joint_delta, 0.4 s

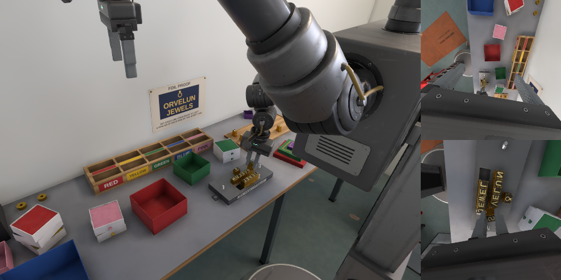R joints 81 -4 -116 112 -70 -23 96, 349 -11 88, 8 3 -100, 94 32 9, 17. L joints 157 40 -143 104 -79 44 -151, 447 402 526, 0 0 -100, 96 -27 0, 110. Torso joints 844. Base. Camera -70 665 703, 57 -60 -55, -70 -71 4

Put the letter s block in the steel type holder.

R479368494373486535739483 L498498502500501500503500 B500500500
